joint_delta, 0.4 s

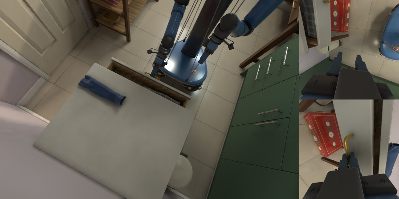R joints -9 -7 93 -13 -33 -74, 563 -164 701, 81 1 -58, 58 1 81, 10. L joints -32 -8 134 -10 -106 -67, 390 67 837, 38 -3 -92, -92 8 -38, 40. Torso joints 587. Base. Camera 978 -49 1521, -30 -6 -95, -45 89 8

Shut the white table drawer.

R511580399489559510490 L502502497502500499500 B500500500
